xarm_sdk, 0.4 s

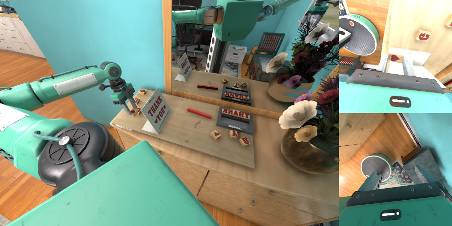R 374 -439 347, 0 0 -100, 1 -100 0, 110. L 294 588 140, 13 -25 -96, 88 48 0, 41. Base. Head 50 44. Camera 117 76 615, 45 55 -70, 77 -64 0
right.set_servo_cartesian([374.0, -438.8, 346.8, -179.8, 0.2, 0.3])
right.set_gripper_position(850)
left.set_servo_cartesian([294.1, 588.2, 140.3, -180.0, 16.2, 118.4])
left.set_gripper_position(315)
base.move(0.0, 0.0, 0.0)
head.move(50.2, 43.7)

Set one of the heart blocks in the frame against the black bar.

right.set_servo_cartesian([374.0, -439.1, 347.0, -179.8, 0.1, 0.2])
left.set_servo_cartesian([334.8, 559.7, 231.4, -179.7, 16.4, 100.7])
left.set_gripper_position(238)
base.move(-0.2, -0.1, 0.0)
